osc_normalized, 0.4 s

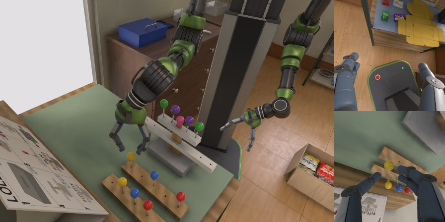R 646 -276 909, 29 12 -95, -27 96 4, 36, tips 0 -27 145, 12 26 147, -12 26 147. L 255 83 705, 44 -33 -83, -38 -91 16, 126, tips 0 75 145, 12 -74 147, -12 -74 147. Base. Camera 1063 -89 1455, -74 -16 -65, -29 95 10

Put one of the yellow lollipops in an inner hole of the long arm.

[-0.006, -0.001, -0.091, 0.000, 0.000, 0.006, 0.42, 0.000, 0.000, 0.000, 0.000, 0.000, 0.000, 0.000, 0.000, 0.000, 0.000, 0.000, 0.000, 0.000, 0.000, 0.000, -1.00, 0.000, 0.000, 0.000, 0.000, 0.000, 0.000, 0.000, 0.000, 0.000, 0.000, 0.000, 0.000]
